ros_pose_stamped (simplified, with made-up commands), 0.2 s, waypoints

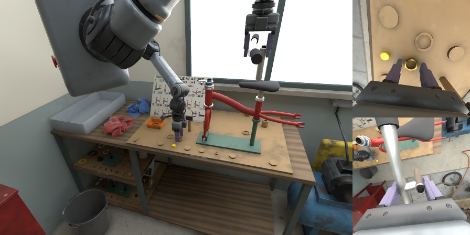R 514 -240 539, 0 0 -100, 64 -77 1, 61. L 376 96 35, 0 0 -100, 75 66 0, 48. Base. Camera -79 -694 698, 42 75 -50, 85 -52 -6
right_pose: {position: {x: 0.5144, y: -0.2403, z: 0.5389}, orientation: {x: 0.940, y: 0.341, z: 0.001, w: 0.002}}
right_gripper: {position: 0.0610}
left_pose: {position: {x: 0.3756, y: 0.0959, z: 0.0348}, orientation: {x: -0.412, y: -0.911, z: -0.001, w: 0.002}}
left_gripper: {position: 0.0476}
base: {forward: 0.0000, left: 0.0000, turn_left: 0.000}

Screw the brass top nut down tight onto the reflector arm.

right_pose: {position: {x: 0.5154, y: -0.2395, z: 0.5407}, orientation: {x: 0.941, y: 0.340, z: 0.000, w: 0.000}}
right_gripper: {position: 0.0510}
left_pose: {position: {x: 0.3770, y: 0.0954, z: 0.0269}, orientation: {x: -0.412, y: -0.911, z: -0.001, w: 0.001}}
base: {forward: 0.0001, left: 0.0002, turn_left: 0.000}
